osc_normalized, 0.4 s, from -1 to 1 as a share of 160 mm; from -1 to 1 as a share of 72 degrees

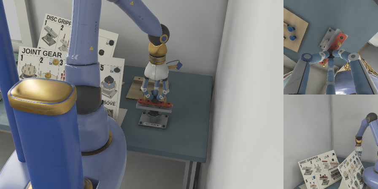R 342 -171 127, 0 0 -100, -100 -5 0, 14, tips 0 -13 144, 14 6 145, -14 8 145. Base. Camera -718 -334 860, 81 16 -56, 21 -98 2

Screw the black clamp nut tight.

[0.000, -0.004, -0.001, 0.001, -0.003, -0.433, 1.00, 0.000, 0.000, 0.000, 0.000, 0.000, 0.000, 0.000, 0.000, 0.000, 0.000, 0.000, 0.000]
